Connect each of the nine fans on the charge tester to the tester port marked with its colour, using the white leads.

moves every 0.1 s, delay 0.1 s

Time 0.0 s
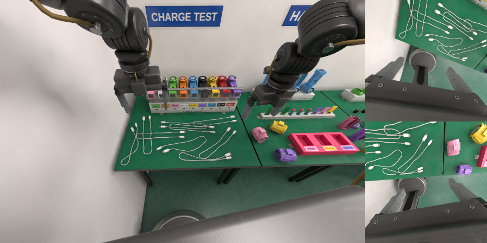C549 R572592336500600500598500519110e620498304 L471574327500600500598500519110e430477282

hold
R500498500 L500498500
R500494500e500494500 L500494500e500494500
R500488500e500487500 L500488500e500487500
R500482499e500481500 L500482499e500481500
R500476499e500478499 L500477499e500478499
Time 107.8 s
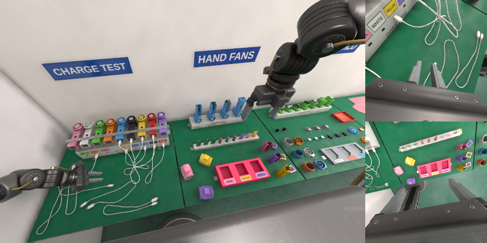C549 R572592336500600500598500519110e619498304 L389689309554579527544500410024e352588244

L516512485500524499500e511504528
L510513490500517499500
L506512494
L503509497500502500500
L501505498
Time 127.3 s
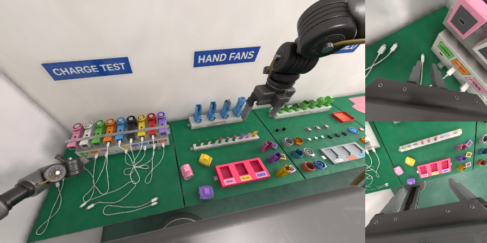C549 R572592336500600500598500519110e619498304 L343692328449578536557499582024e362604247

L490511498
L495508499
L498504499
hold
hold
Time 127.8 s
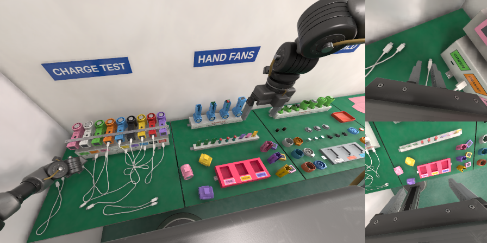C549 R572592336500600500598500519110e619498303 L339696327446579530550500587024e364606249

hold
L499502505
L498504510501499500500
L498507513
L498509511
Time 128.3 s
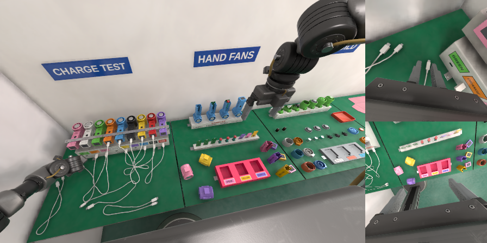C549 R572592336500600500598500519110e619498304 L338697329446579530549500587024e365607251

L499512508
L500514504
L500515501
L499513500
L500511500
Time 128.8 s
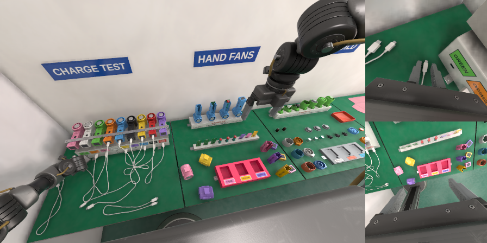C549 R572592336500600500598500519110e619498304 L338704332446579530549500587024e371611256

L500507500
L501503500
hold
hold
L500500500500500500476
hold
